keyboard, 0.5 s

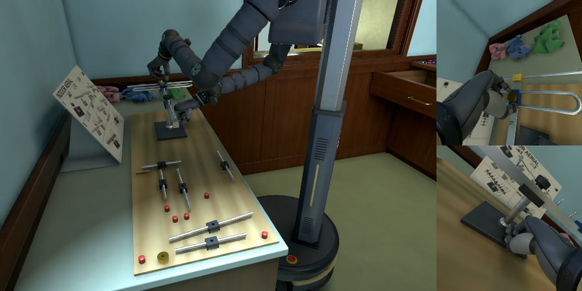R -177 507 1152, -34 94 -11, -90 -35 -25, 0, tips 34 67 99, 20 42 63, 5 40 64, -10 37 58, -22 37 54. L -251 347 1269, 0 100 0, 74 0 -67, 16, tips 15 -26 124, 15 -69 125, 6 -44 66, -9 -41 59, -22 -41 53. Base. Camera 1298, 0 46 89, 100 1 0

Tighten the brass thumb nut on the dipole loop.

L> q48 x6 thumb 0 -2 0 index 0 8 0 middle 0 -1 5 ring -1 0 5 little 1 2 4
